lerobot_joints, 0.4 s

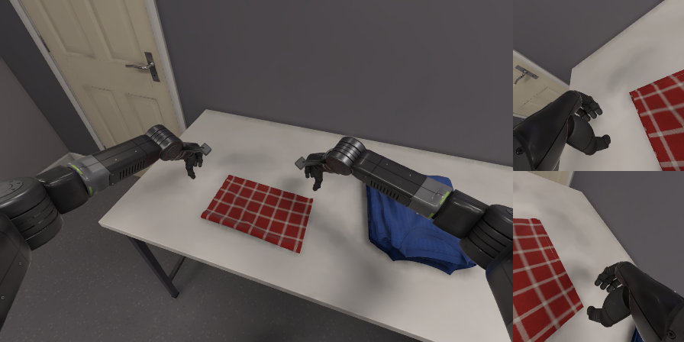R joints 58 40 -68 84 42 -58 42, 584 -212 923, 0 0 -100, 99 10 0, 42, tips 14 18 124, 21 75 125, 4 75 125, -12 76 122, -28 78 110. L joints 73 27 -87 60 59 -45 34, 656 174 924, 1 0 -100, -98 18 0, 42, tips 15 -19 125, 21 -75 125, 4 -76 125, -12 -76 122, -28 -77 110. Torso joints 391. Base. Head -3 45. Camera 73 -4 1486, 71 -4 -70, -5 -100 0
{"right_j1.pos": 58.1, "right_j2.pos": 39.6, "right_j3.pos": -68.0, "right_j4.pos": 84.1, "right_j5.pos": 42.3, "right_j6.pos": -58.3, "right_j7.pos": 41.5, "right_grip.pos": 43, "right_thumb_x.pos": 14.4, "right_thumb_y.pos": 18.4, "right_thumb_z.pos": 124.1, "right_index_x.pos": 21.0, "right_index_y.pos": 74.8, "right_index_z.pos": 125.1, "right_middle_x.pos": 3.9, "right_middle_y.pos": 75.4, "right_middle_z.pos": 125.4, "right_ring_x.pos": -12.4, "right_ring_y.pos": 75.8, "right_ring_z.pos": 121.6, "right_little_x.pos": -27.9, "right_little_y.pos": 77.6, "right_little_z.pos": 109.5, "left_j1.pos": 72.9, "left_j2.pos": 27.1, "left_j3.pos": -87.0, "left_j4.pos": 60.3, "left_j5.pos": 58.7, "left_j6.pos": -45.3, "left_j7.pos": 33.7, "left_grip.pos": 43, "left_thumb_x.pos": 15.2, "left_thumb_y.pos": -18.5, "left_thumb_z.pos": 124.5, "left_index_x.pos": 21.2, "left_index_y.pos": -75.0, "left_index_z.pos": 125.4, "left_middle_x.pos": 4.1, "left_middle_y.pos": -75.5, "left_middle_z.pos": 125.2, "left_ring_x.pos": -12.4, "left_ring_y.pos": -76.0, "left_ring_z.pos": 121.9, "left_little_x.pos": -27.5, "left_little_y.pos": -77.4, "left_little_z.pos": 109.7, "t1.pos": 390.8, "forward.pos": 0.0, "left.pos": 0.0, "turn_left.pos": 0.0, "pan.pos": -2.9, "tilt.pos": 44.7}

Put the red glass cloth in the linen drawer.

{"right_j1.pos": 58.2, "right_j2.pos": 39.4, "right_j3.pos": -68.0, "right_j4.pos": 83.9, "right_j5.pos": 42.3, "right_j6.pos": -58.4, "right_j7.pos": 41.4, "right_grip.pos": 44, "right_thumb_x.pos": 14.6, "right_thumb_y.pos": 18.1, "right_thumb_z.pos": 124.1, "right_index_x.pos": 20.9, "right_index_y.pos": 74.9, "right_index_z.pos": 125.0, "right_middle_x.pos": 4.0, "right_middle_y.pos": 75.0, "right_middle_z.pos": 125.3, "right_ring_x.pos": -12.4, "right_ring_y.pos": 76.0, "right_ring_z.pos": 121.6, "right_little_x.pos": -27.8, "right_little_y.pos": 77.3, "right_little_z.pos": 109.5, "left_j1.pos": 72.8, "left_j2.pos": 27.2, "left_j3.pos": -86.9, "left_j4.pos": 60.1, "left_j5.pos": 59.0, "left_j6.pos": -45.1, "left_j7.pos": 33.4, "left_grip.pos": 43, "left_thumb_x.pos": 15.4, "left_thumb_y.pos": -18.3, "left_thumb_z.pos": 124.5, "left_index_x.pos": 21.1, "left_index_y.pos": -74.5, "left_index_z.pos": 125.3, "left_middle_x.pos": 4.2, "left_middle_y.pos": -74.7, "left_middle_z.pos": 125.1, "left_ring_x.pos": -12.4, "left_ring_y.pos": -75.3, "left_ring_z.pos": 121.9, "left_little_x.pos": -27.5, "left_little_y.pos": -77.2, "left_little_z.pos": 109.6, "t1.pos": 390.8, "forward.pos": 4.7, "left.pos": -88.1, "turn_left.pos": 13.1, "pan.pos": -2.9, "tilt.pos": 44.8}
